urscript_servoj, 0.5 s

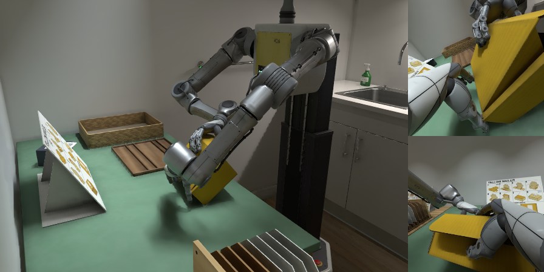R joints 49 24 -94 112 -26 -73 140, 501 139 945, 31 67 -68, 95 -14 29, 74, tips 12 9 133, 25 97 135, 8 102 135, -10 106 131. L joints 72 40 -122 51 -1 64 69, 627 183 849, -27 -13 -95, 6 99 -15, 104, tips 9 11 133, 20 -110 135, 6 -112 135, -12 -113 131. Torso joints 802. Base. Camera 1070 1127 1396, -46 -83 -33, -88 48 0
servoj([0.8475, 0.4200, -1.6409, 1.9603, -0.4548, -1.2784, 2.4439]) # right
rq_move(72) # right
set_thumb([0.012, 0.009, 0.133]) # right
set_index([0.025, 0.097, 0.135]) # right
set_middle([0.008, 0.102, 0.135]) # right
set_ring([-0.010, 0.106, 0.131]) # right
servoj([1.2562, 0.6913, -2.1323, 0.8839, -0.0097, 1.1217, 1.2078]) # left
rq_move(0) # left
set_thumb([0.009, 0.011, 0.133]) # left
set_index([0.020, -0.110, 0.135]) # left
set_middle([0.006, -0.112, 0.135]) # left
set_ring([-0.012, -0.113, 0.131]) # left
set_torso([0.802])
set_base([0.000, 0.000, 0.0000])

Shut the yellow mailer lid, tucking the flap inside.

servoj([0.8517, 0.4139, -1.6556, 2.0016, -0.4527, -1.3294, 2.4326]) # right
rq_move(99) # right
set_thumb([0.011, 0.009, 0.134]) # right
set_index([0.025, 0.094, 0.135]) # right
set_middle([0.007, 0.099, 0.135]) # right
set_ring([-0.012, 0.105, 0.131]) # right
servoj([1.2558, 0.6950, -2.1296, 0.8902, -0.0132, 1.1350, 1.1941]) # left
set_thumb([0.008, 0.010, 0.133]) # left
set_index([0.031, -0.115, 0.134]) # left
set_middle([0.007, -0.112, 0.135]) # left
set_ring([-0.012, -0.114, 0.131]) # left
set_base([0.000, 0.000, 0.0002])
